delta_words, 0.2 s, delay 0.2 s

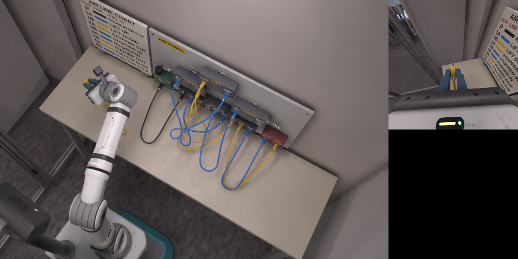R -325 1298 714, -66 56 51, 62 1 79, 13. Base. Camera 2536, 4 92 39, 100 -4 0

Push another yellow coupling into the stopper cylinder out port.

R right 53 up 76 near 35 tipaway 5 cw 27 tipleft 3 close 13 B500500500
